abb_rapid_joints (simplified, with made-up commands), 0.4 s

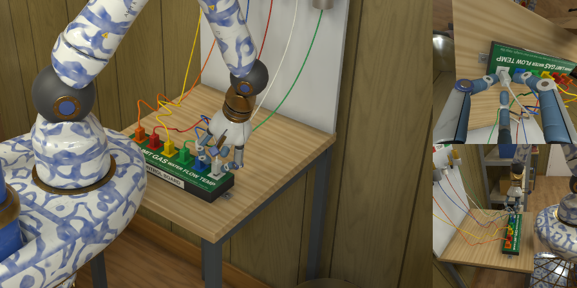R joints 36 30 0 129 32 34 -141, 354 -123 817, 5 33 -94, 24 91 33, 31, tips 0 -22 147, 21 12 146, -21 11 146. Torso joints 510. Camera -647 -910 1717, 65 52 -56, 62 -78 0
MoveAbsJ [36.0,30.0,-0.3,129.5,32.4,34.1,-140.8], v10, fine, tool0;
g_MoveTo 30.9;
Set_thumb [0.0,-21.8,147.0];
Set_index [21.2,11.8,146.1];
Set_middle [-21.5,11.3,145.6];
Set_torso [510.0];

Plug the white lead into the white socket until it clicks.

MoveAbsJ [29.7,26.1,-3.7,132.6,31.5,30.2,-129.7], v80, fine, tool0;
g_MoveTo 27.9;
Set_thumb [0.0,-22.0,147.0];
Set_index [19.9,11.6,146.5];
Set_middle [-19.4,10.9,146.4];
